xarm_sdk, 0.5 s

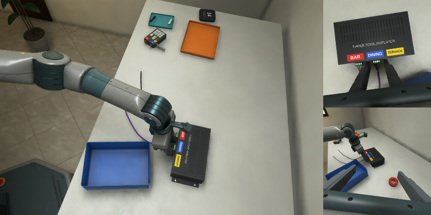R 506 -395 254, 78 38 -51, 34 -93 -16, 128. L 756 -159 29, 21 -16 -97, -60 -80 0, 41. Camera 559 -392 835, 25 43 -87, 91 -42 6
right.set_servo_cartesian([505.6, -394.7, 253.9, -162.0, -57.8, 4.9])
right.set_gripper_position(850)
left.set_servo_cartesian([756.2, -159.4, 29.1, 179.8, -15.1, -36.9])
left.set_gripper_position(275)

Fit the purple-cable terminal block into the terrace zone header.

right.set_servo_cartesian([505.5, -394.3, 254.2, -162.2, -57.8, 5.0])
left.set_servo_cartesian([756.6, -159.5, 29.7, 179.8, -15.0, -36.9])
left.set_gripper_position(10)
